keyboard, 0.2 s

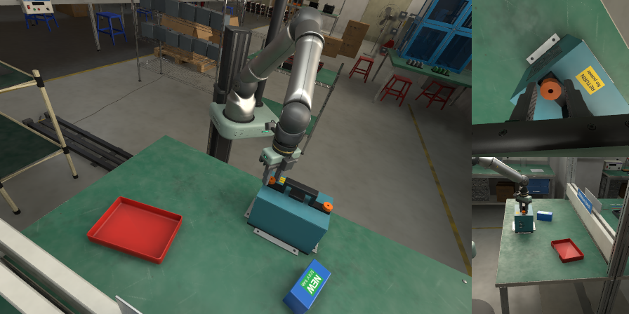R 200 487 511, 1 100 0, 88 -1 48, 36. Base. Camera 662, 11 63 77, 98 -17 0

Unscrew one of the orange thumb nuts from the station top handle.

> d1 e15
